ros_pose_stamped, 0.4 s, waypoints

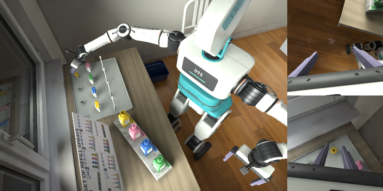R 506 -780 93, 26 -46 -85, -87 -49 0, 44. L 300 410 253, 0 0 -100, 0 -100 0, 128. Base. Camera 743 298 1168, -36 -43 -83, -75 66 -2
right_pose: {position: {x: 0.5058, y: -0.7803, z: 0.0931}, orientation: {x: 0.832, y: -0.483, z: 0.236, w: 0.139}}
right_gripper: {position: 0.0444}
left_pose: {position: {x: 0.3001, y: 0.4101, z: 0.2534}, orientation: {x: 1.000, y: 0.000, z: 0.000, w: 0.000}}
left_gripper: {position: 0.1280}
base: {forward: 0.0000, left: 0.0000, turn_left: 0.000}

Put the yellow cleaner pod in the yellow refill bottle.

right_pose: {position: {x: 0.5072, y: -0.7789, z: 0.0574}, orientation: {x: 0.829, y: -0.486, z: 0.240, w: 0.139}}
left_pose: {position: {x: 0.2999, y: 0.4101, z: 0.2534}, orientation: {x: 1.000, y: 0.000, z: 0.000, w: 0.000}}
base: {forward: 0.0000, left: 0.0000, turn_left: 0.001}
